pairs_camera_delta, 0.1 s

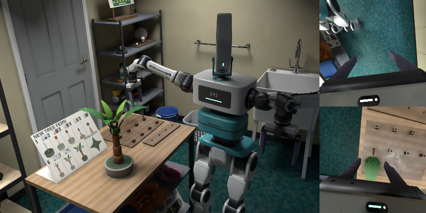R -173 -29 2325, 14 92 36, -52 37 -77, 90. L 521 221 1356, 4 91 41, 76 24 -61, 128. Base. Camera 1069, -4 -91 -41

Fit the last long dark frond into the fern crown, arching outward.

R: position x=-6 y=+24 z=+15 rotation rx=+0.1 ry=-0.1 rz=+0.1 | L: position x=+0 y=+0 z=+0 rotation rx=+0.0 ry=+0.0 rz=+0.0 | base forward=+0 left=+0 turn_left=+0.0
